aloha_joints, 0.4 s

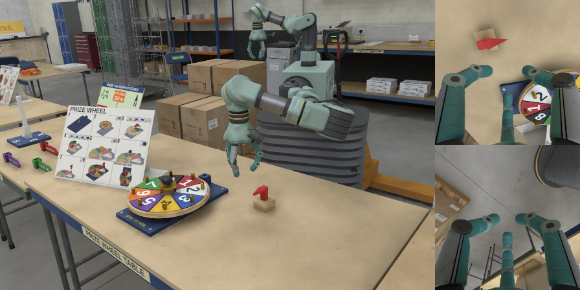R joints 158 62 -134 83 -124 147 54, 383 -487 1130, 0 0 -100, 15 99 0, 30, tips 0 -23 147, 20 12 147, -20 12 147. L joints 90 124 -70 118 -132 137 32, 122 585 941, 0 1 -100, 4 100 1, 54, tips 0 35 147, 30 -18 146, -31 -17 147. Torso joints 253. Base. Camera -232 1548 1404, 38 -86 -35, -92 -38 -6
[1.567, 2.163, -1.216, 2.067, -2.308, 2.393, 0.558, 0.38, 0.000, 0.035, 0.147, 0.030, -0.018, 0.146, -0.031, -0.017, 0.147, 2.760, 1.077, -2.335, 1.456, -2.158, 2.569, 0.950, 0.21, 0.000, -0.023, 0.147, 0.020, 0.012, 0.147, -0.020, 0.012, 0.147, 0.253, 0.000, 0.000, 0.000]

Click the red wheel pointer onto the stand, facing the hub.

[1.644, 2.318, -1.287, 2.162, -2.344, 2.411, 1.012, 0.38, 0.000, 0.035, 0.147, 0.030, -0.018, 0.146, -0.031, -0.017, 0.147, 2.759, 1.074, -2.335, 1.454, -2.158, 2.569, 0.949, 0.21, 0.000, -0.023, 0.147, 0.020, 0.011, 0.147, -0.020, 0.011, 0.147, 0.253, 0.000, 0.000, 0.000]
